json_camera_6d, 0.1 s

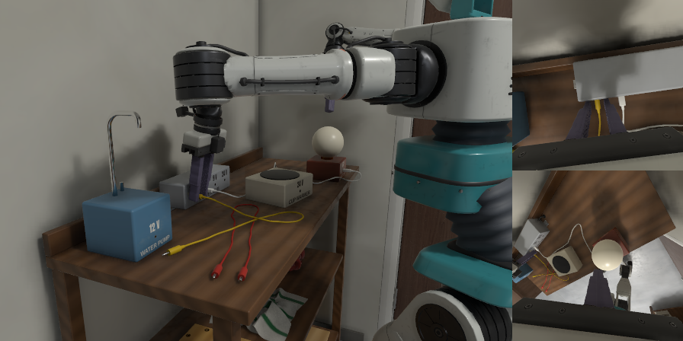R 238 -202 1180, -12 98 -16, 92 17 35, 0. L -147 60 929, -17 94 31, 40 -22 89, 30. Base. Camera 314, 0 -97 -24
{"right": {"position": [0.238, -0.202, 1.180], "rotation": [-0.375, 0.105, 0.921, 0.920, 0.168, 0.355], "gripper": 0.000}, "left": {"position": [-0.147, 0.060, 0.929], "rotation": [-0.900, -0.272, 0.342, 0.404, -0.219, 0.888], "gripper": 0.030}, "base": [0.000, 0.000, 0.000]}

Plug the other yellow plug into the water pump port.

{"right": {"position": [0.238, -0.202, 1.180], "rotation": [-0.375, 0.105, 0.921, 0.920, 0.168, 0.355], "gripper": 0.000}, "left": {"position": [-0.144, 0.050, 0.926], "rotation": [-0.899, -0.272, 0.342, 0.404, -0.219, 0.888], "gripper": 0.030}, "base": [0.000, 0.000, 0.000]}
